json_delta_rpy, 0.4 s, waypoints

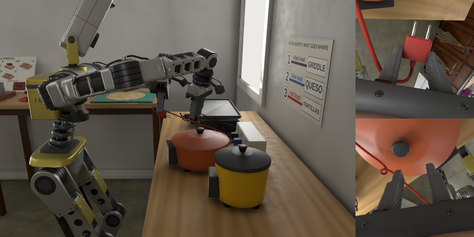R 518 -129 208, -15 21 -97, -57 -82 -9, 34. L 387 -135 220, -7 -60 -80, -1 -80 60, 35. Base. Camera 457 -1166 504, 0 96 -29, 100 0 -1

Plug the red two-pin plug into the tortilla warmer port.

{"right": {"position": {"x": 16.1, "y": 16.8, "z": -18.7}, "rotation": {"roll": -12.1, "pitch": -8.6, "yaw": -1.1}}, "left": {"position": {"x": -44.0, "y": -6.9, "z": -12.3}, "rotation": {"roll": 25.1, "pitch": -12.0, "yaw": 7.6}, "grip": 0.00}}
